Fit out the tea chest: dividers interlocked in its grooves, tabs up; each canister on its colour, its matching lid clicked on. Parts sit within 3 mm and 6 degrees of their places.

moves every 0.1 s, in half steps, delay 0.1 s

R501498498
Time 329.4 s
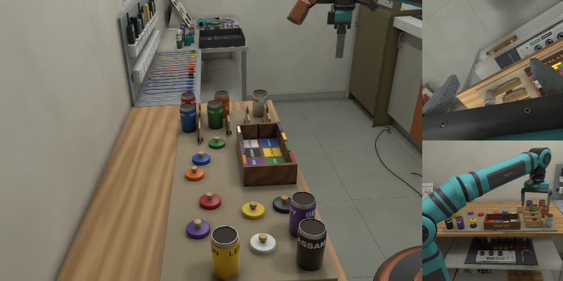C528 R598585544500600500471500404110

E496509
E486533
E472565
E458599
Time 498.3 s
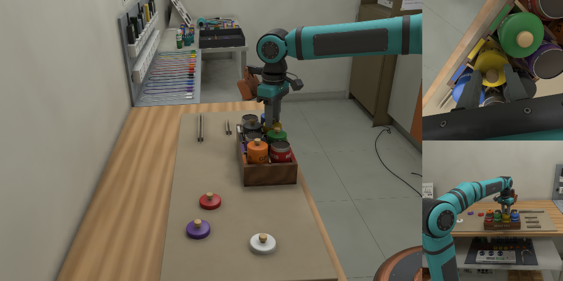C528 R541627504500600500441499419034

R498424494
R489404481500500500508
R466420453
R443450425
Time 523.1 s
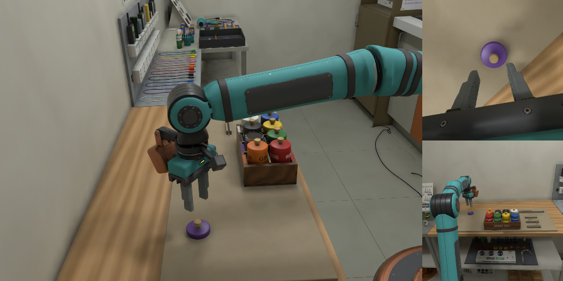C528 R486635419500600500441500419042

R502514499
hold
hold
hold
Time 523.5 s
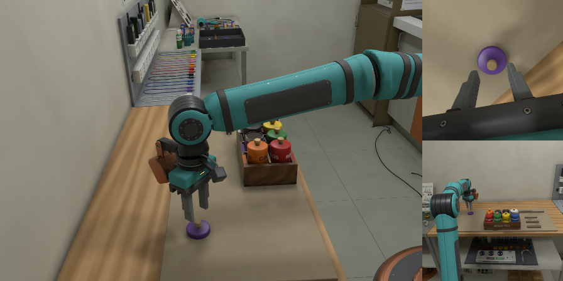C528 R486640418500600500441499419042

hold
hold
R502496503
R504496505
hold
R502496503
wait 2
R501510502
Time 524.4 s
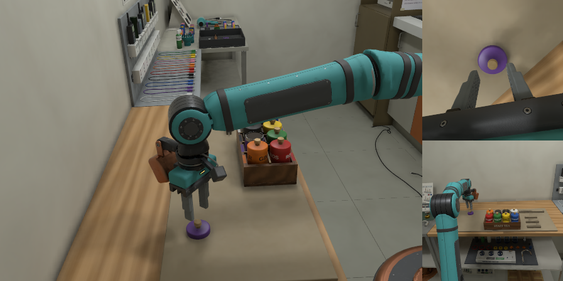C528 R486640419500600500441499419042

R501524502
R501540502
R502548503
R504542502
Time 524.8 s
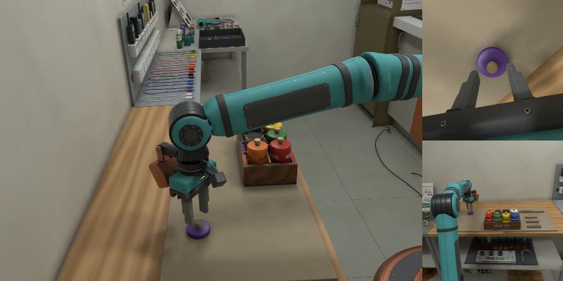C528 R486645419500600500441500419042

R504530502
R503516500
hold
hold
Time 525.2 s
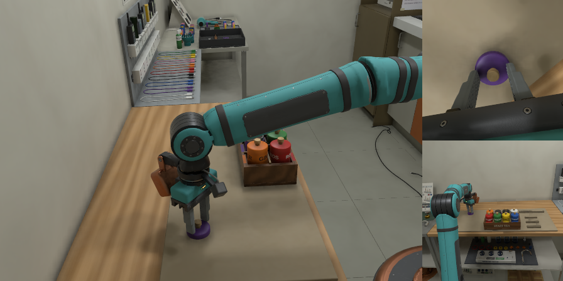C528 R486650419500600500441500419042

R501498502500500500460
R501496502500500500460
R501496502500500500470
hold
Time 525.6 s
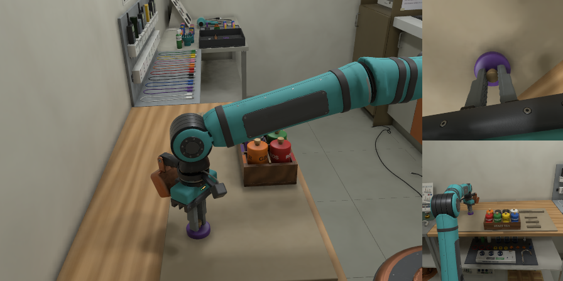C528 R486650419500600500441500419017

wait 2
R503476500
R504450502
R507414510
R514390519
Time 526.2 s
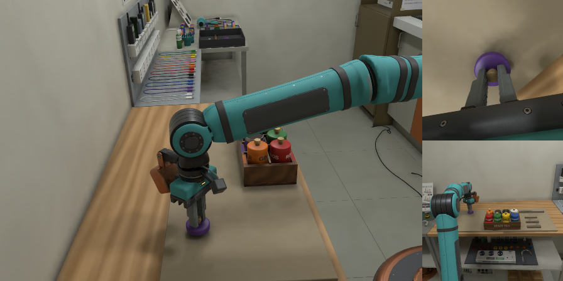C528 R486644419500600500441500419016

R522376536
R531376552
R542386571
R553400585
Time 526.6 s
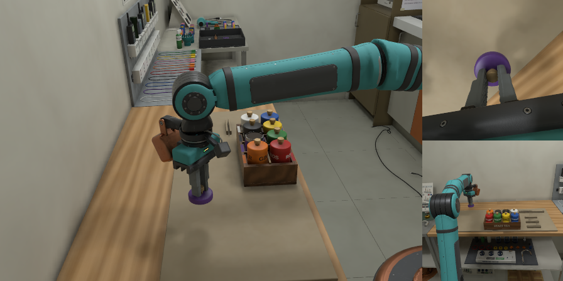C528 R490626425500600499441499419016

R559418601
R565434609
R568452616
R570464620
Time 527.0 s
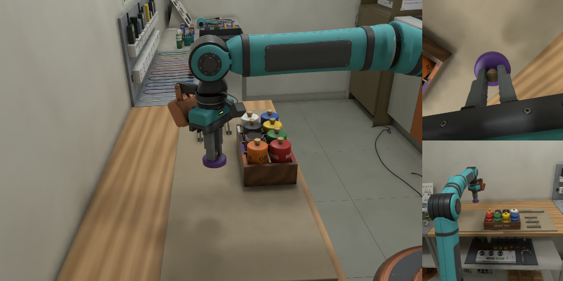C528 R499614441500600499441499419016

R572476621
R573484623
R573492623
R573500623
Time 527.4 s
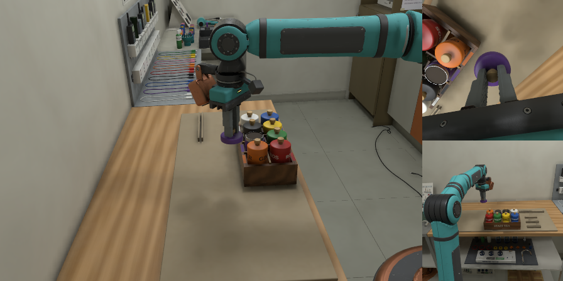C528 R510610461500600499441499419016

R573508623
R569520618
R559536601
R546550576
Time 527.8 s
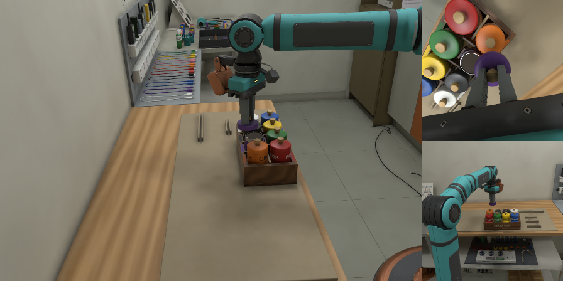C528 R521612481500600499441499419016

R529552546
R517544523
R506526508
hold
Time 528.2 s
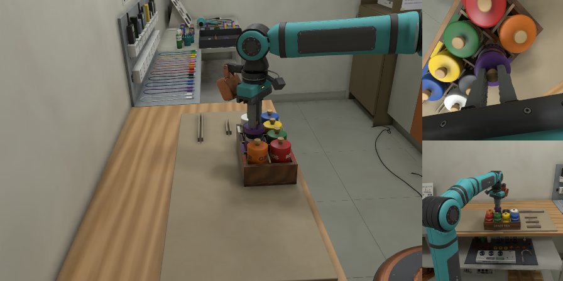C528 R526620489500600499441499419016

hold
R502500499
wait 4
R502498499
hold
hold
R502506496
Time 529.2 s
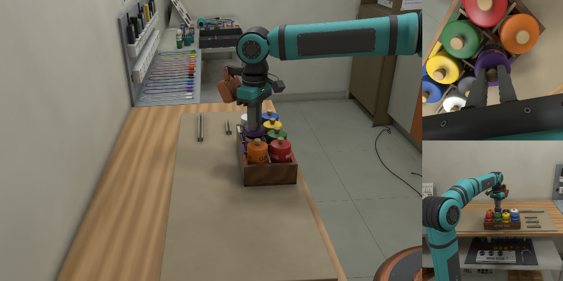C528 R526621489500600500441500419016

R502512496498500501500
R502518499
R502522499
R502526499
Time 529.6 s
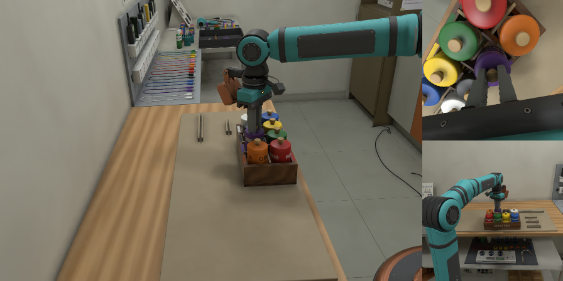C528 R526623488500600499441499419016

R502528499
R502526499
R502528499
R500522500
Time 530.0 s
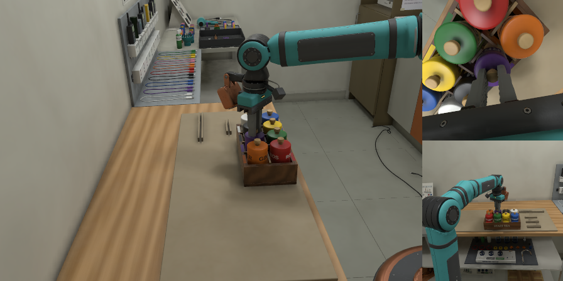C528 R526626488499600499441499419017

R500510500
R502498499
R502486499
R502478499
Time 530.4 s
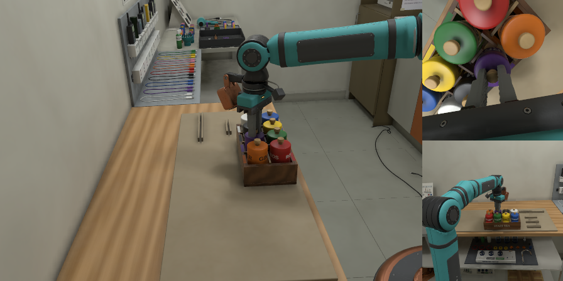C528 R526626488500600499441499419016

R503474498
R504478499
hold
hold
